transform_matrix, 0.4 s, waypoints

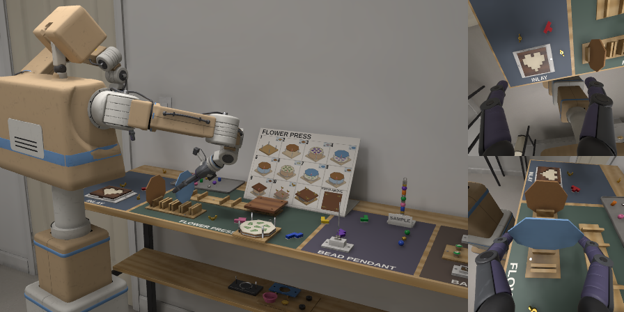R 401 -151 110, -12 77 -62, 99 17 1, 112, tips 0 -65 147, 0 64 147. L 370 177 261, 0 0 -100, 0 -100 0, 126, tips 0 75 146, 0 -74 147. Base. Camera -870 -1413 692, 75 61 -26, 63 -78 -1
right matrix: -0.115 0.986 -0.121 0.401 0.612 0.166 0.774 -0.151 0.783 0.015 -0.622 0.110; gripper: 0.112; thumb: 0.000 -0.065 0.147; index: 0.000 0.064 0.147
left matrix: 1.000 0.000 -0.002 0.370 0.000 -1.000 0.001 0.177 -0.002 -0.001 -1.000 0.261; gripper: 0.126; thumb: 0.000 0.075 0.146; index: 0.000 -0.074 0.147
base: 0.000 0.000 0.000

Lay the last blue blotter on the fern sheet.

right matrix: -0.439 0.898 0.014 0.400 0.650 0.307 0.695 -0.210 0.621 0.314 -0.718 0.126; gripper: 0.097; thumb: 0.000 -0.058 0.148; index: 0.000 0.054 0.149
